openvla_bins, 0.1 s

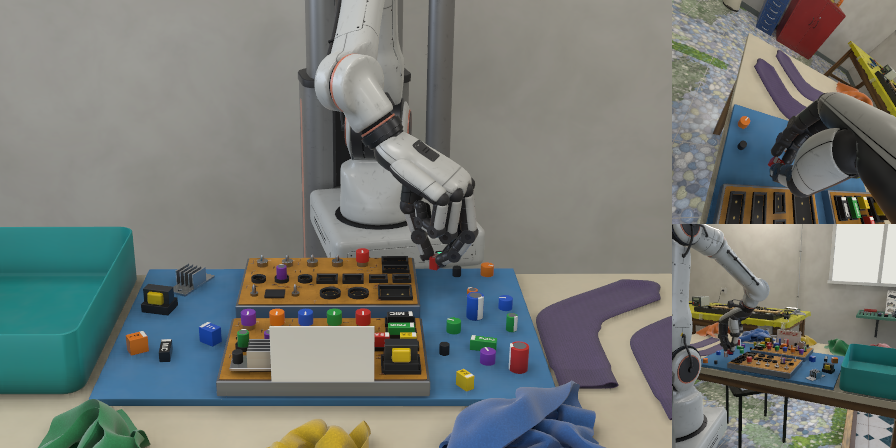R 155 41 1526, 1 93 37, 92 13 -37, 8, tips 22 52 176, 33 82 178, 9 80 177, -14 57 88, -30 57 79. Base. Camera 684, -1 -93 -37

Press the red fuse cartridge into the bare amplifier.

121 127 126 128 150 137 0 128 128 128 128 128 128 128 128 128 128 128 127 128 129 127 128 128 128
